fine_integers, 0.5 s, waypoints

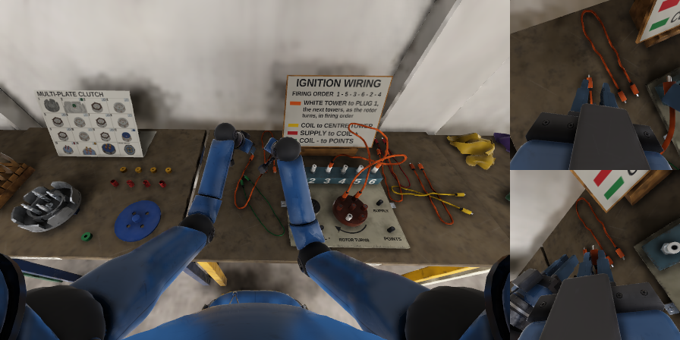R 654 -74 133, 67 9 -73, -36 -83 -43, 13. L 711 24 89, 48 -34 -81, -58 -82 0, 25. Base. Head 0 52. Camera 106 0 711, 61 0 -79, 0 -100 0
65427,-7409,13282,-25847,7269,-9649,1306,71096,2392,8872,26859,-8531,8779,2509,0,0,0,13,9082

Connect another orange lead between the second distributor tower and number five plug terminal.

64824,-8775,13224,-25860,7270,-9627,49,73123,1934,8016,28002,-5489,9699,2509,-10,-14,-2,17,9082
